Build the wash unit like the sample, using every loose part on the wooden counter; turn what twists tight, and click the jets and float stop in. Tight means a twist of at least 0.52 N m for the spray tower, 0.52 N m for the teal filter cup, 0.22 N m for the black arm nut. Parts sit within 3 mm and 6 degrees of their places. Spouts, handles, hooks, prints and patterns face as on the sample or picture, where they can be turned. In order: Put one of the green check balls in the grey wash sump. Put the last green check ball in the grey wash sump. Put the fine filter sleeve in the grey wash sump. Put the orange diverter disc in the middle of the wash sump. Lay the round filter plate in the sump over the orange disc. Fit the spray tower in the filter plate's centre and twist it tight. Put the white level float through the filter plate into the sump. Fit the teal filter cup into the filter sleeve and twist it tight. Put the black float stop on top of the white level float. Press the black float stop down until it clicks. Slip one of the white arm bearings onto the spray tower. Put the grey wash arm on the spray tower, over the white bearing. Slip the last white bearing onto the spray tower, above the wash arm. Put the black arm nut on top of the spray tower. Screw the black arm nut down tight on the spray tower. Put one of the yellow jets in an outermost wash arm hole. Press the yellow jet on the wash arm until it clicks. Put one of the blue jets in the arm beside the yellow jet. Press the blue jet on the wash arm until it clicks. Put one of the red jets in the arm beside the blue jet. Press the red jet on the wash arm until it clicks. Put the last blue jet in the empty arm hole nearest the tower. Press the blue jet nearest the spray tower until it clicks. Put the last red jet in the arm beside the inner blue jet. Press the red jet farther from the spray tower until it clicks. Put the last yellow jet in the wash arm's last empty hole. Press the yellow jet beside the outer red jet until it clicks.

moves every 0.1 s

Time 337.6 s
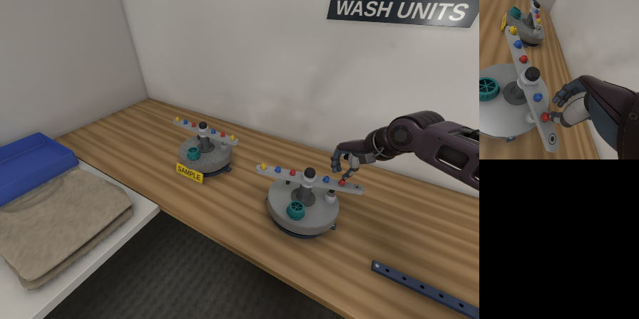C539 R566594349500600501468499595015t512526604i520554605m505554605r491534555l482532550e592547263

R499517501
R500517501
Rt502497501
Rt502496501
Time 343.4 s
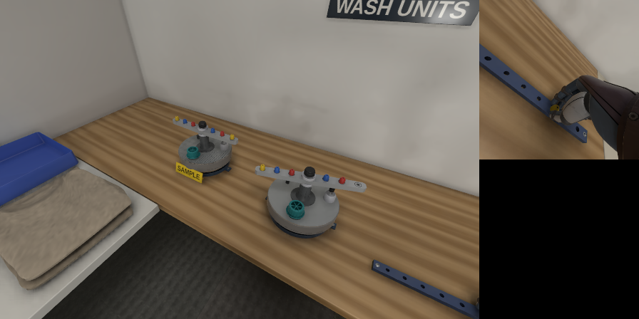C539 R625629282500600500552500585008t512528605i520549606m506549606r491534555l482532550e614557200

Rt503524492i498491496m499494496
Ri498490496m499492496r500500497
Rl501500498
Rt502520492i498489496r500500498
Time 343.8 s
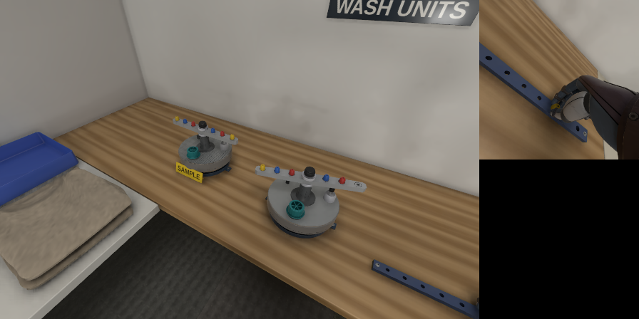C539 R625629282500600500552500585005t512531605i520549606m505550605r492534553l482533548e614557200

Rr500500498l500500498
R499493501500499500500r500500498l500500498
R499481502500498500500
R495469506500494500500r500500498l500500498
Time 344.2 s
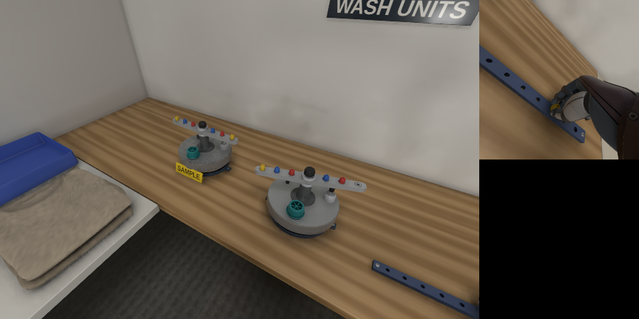C539 R625626282500600500551500586005t512532605i520549606m505550605r492534550l482533546e613556199

R488462514500489500500
R479461523500486500500e501484512
R473465530500485500500r500501498l500501499e501483521
R469472535500485500500e500482529
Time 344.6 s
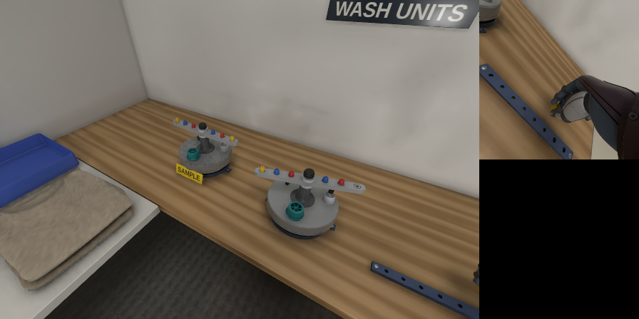C539 R618613290500600500535500593005t512532605i520549606m505550605r492534549l482533544e614552203

R468477537500485500500
R468478538500486500500
R467479539500486500500r500501499l500501499
R466480538500486500500
